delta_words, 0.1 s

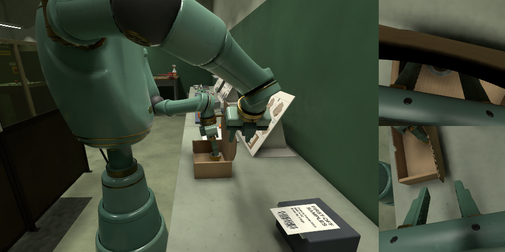R 145 234 584, -4 81 59, 100 4 1, 40. L 98 374 810, 21 98 1, 1 0 -100, 57. Base. Camera 419, -1 31 95, 100 3 0

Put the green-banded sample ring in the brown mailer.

R right 0 tipaway 0 L left 1 up 45 away 5 open 4 B500500500
